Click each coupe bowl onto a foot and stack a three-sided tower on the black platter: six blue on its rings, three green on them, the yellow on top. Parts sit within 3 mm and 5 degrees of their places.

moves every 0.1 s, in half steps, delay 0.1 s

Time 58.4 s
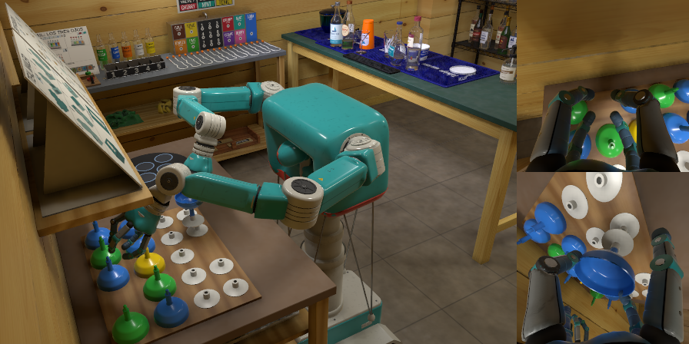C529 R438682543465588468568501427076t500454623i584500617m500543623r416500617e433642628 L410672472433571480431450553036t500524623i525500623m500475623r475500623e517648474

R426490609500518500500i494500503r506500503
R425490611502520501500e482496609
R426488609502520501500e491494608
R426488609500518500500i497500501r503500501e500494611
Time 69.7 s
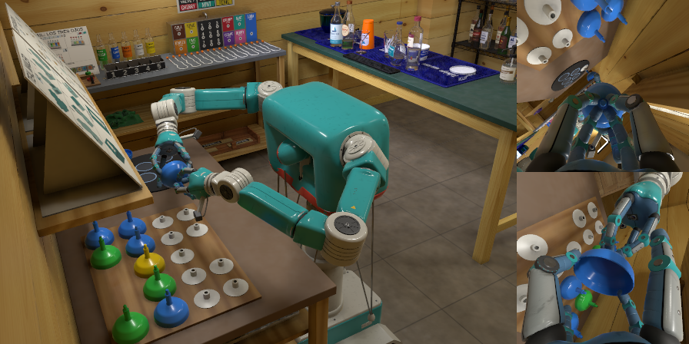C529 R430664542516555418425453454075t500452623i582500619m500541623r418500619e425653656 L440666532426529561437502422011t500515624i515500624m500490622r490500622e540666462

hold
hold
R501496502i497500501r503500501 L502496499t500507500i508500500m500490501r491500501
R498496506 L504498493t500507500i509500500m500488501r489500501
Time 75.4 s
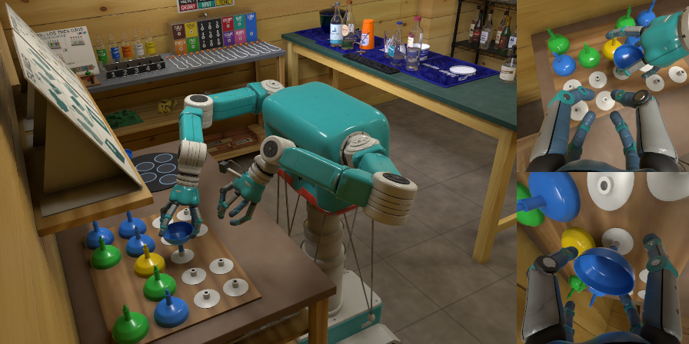C529 R435692514476588459588502453088t500446624i576500622m500547623r424500622e445645608 L473672501436577492438455564035t500524623i525500623m500475623r476500623e563638459

R475476513t500499499i511500493r489500493
R458494523t500503500i509500493m500502500r491500493
R452518528t500503500i508500493r492500493
R456536522i506500495r494500495
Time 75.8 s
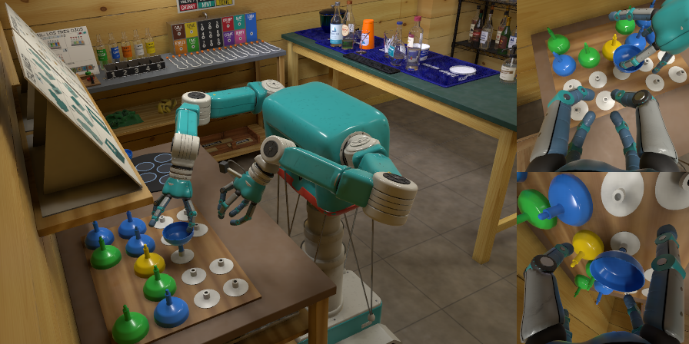C529 R429688517476588459588501453102t500441623i590500614m500557623r410500614e442644611 L473672501436577492438455564035t500524623i525500623m500475623r476500623e563638459

R473542515
R485540510
R492542506
R494542507e496518505
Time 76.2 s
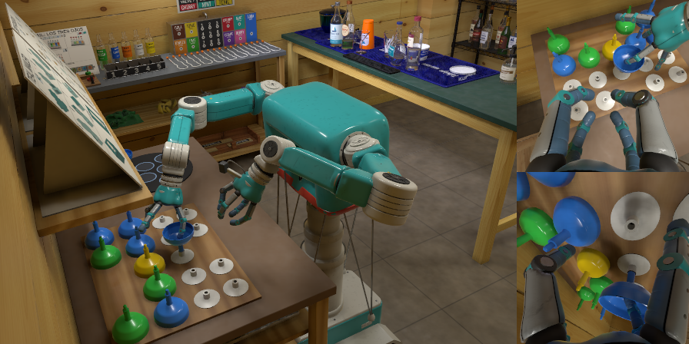C529 R422698520476588459588501453100t500443623i596500608m500557623r404500608e439649614 L473672501436577492438455564035t500524623i525500623m500475623r476500623e563638459

R496538505
Rm500496502
hold
Rm500493503
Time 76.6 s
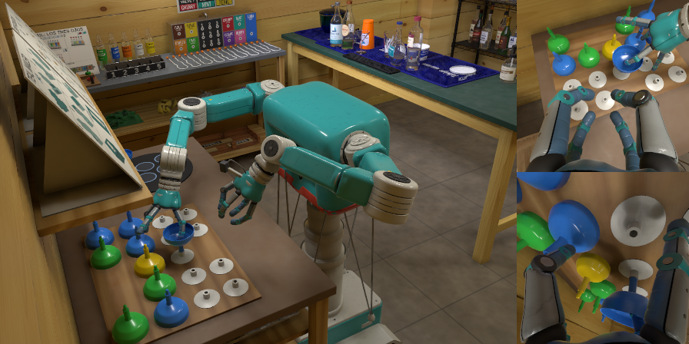C529 R420700521478587455588497452105t500443623i596500608m500561621r404500608e438651616 L473672501436577492438455564035t500524623i525500623m500475623r476500623e563638459

R504522501m500492504
R511492497m500491504
R521458494m500491504
R532438484m500493502
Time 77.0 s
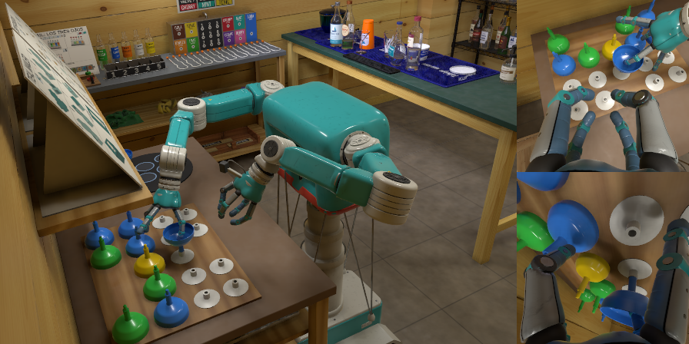C529 R421699521479588457588498453102t500443623i596500608m500558623r404500608e438650616 L473672501436577492438455564035t500524623i525500623m500475623r476500623e563638459

R544436480m500500499
R551462476m500503499
R549488475m500504499
R537510482m500503499
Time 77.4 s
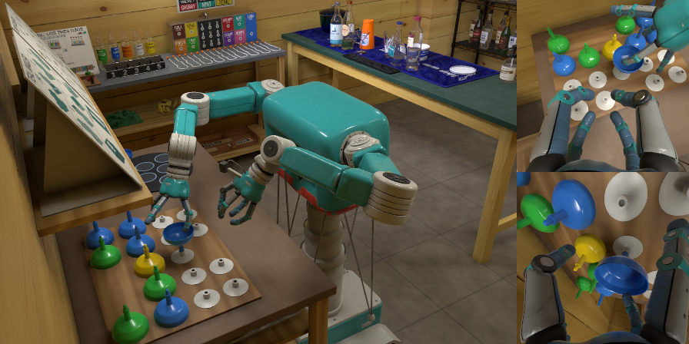C529 R430689516477588458588501453097t500443623i596500608m500554624r404500608e443644611 L473672501436577492438455564035t500524623i525500623m500475623r476500623e563638459

R519522493t500505500m500498499
R506520500500502500500t500513500m500490500
R502512501500504500500m500489500
R502504501500504500500t500508500m500488500
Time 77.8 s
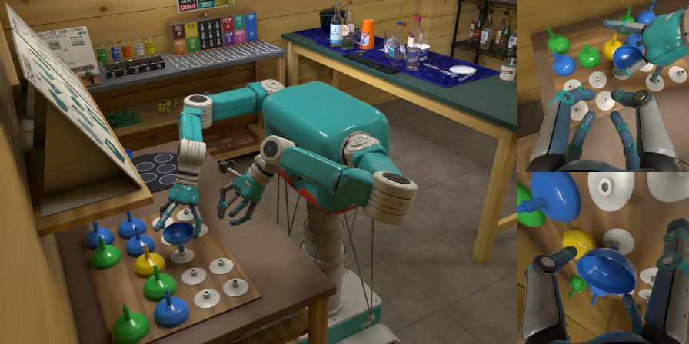C529 R434692514476588459588501452091t500449623i596500608m500553623r404500608e445646608 L473672501436577492438455564035t500524623i525500623m500475623r476500623e563638459

Rt500501500m500493500
Rt500496500i499500501m500496500r501500501
R502496501t500501500i496500503m500492499r504500504
R502488501t500506500i495500504m500488499r505500504
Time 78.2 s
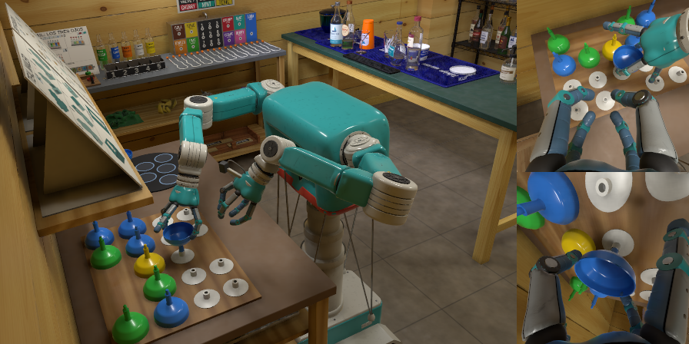C529 R434693514475588459587501451081t500452624i596500609m500546623r404500609e445646607 L473672501436577492438455564035t500524623i525500623m500475623r476500623e563638459

R501478502i495500504m500491499r505500504
R497466512500502500500t500513498i495500504m500487498r505500504e495474509
R491458522500504500500i495500504m500487498r505500504
R481460549500510500500i494500504m500486498r506500504
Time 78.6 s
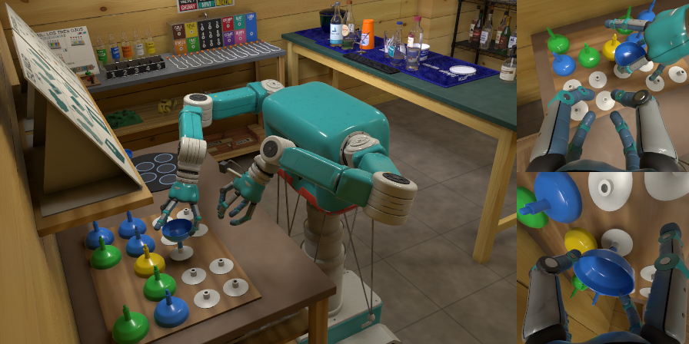C529 R434689515475588459587501450077t500453624i590500613m500543623r409500613e445643608 L473672501436577492438455564035t500524623i525500623m500475623r476500623e563638459

R471468577500516500500t500510499i494500504m500485498r506500504
R461482603500520500500i494500504r505500503
R456492619500522500500i494500503r505500503
R453496624500524500500e457486608
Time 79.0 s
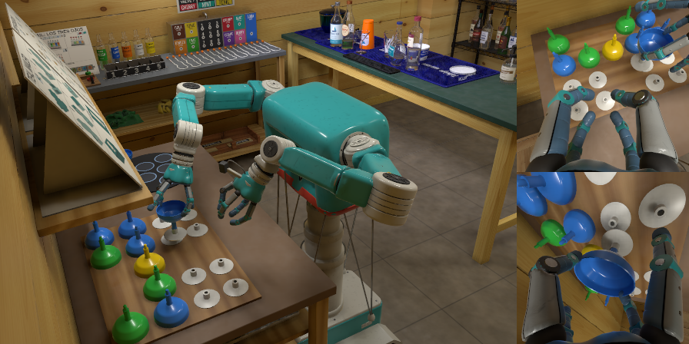C529 R428683531471588462581501441076t500454623i584500618m500544623r416500618e436638622 L473672501436577492438455564035t500524623i525500623m500475623r476500623e563638459

R453496624501524498500i496500502r503500502e468486607 L499498502
R453496624501524498500i495500502r502500501e478486610 L490500505
R450498625500524500500 L478502510
R450498625502524501500 L457504519
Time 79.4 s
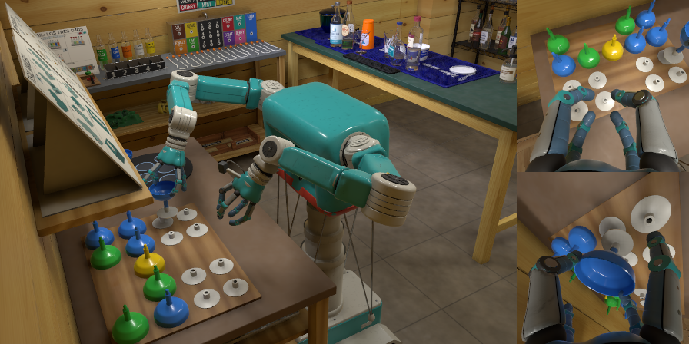C529 R418683558465588467568500427076t500454623i578500621m500544623r420500620e429635647 L472673501436577493438455564035t500524623i525500623m500475623r476500623e562638459

R451498623502526501500 L438508527
R451498623501526498500r501500501 L424512532
R453496624501524498500 L414514535
R452496626500524500500e528494602 L412514536
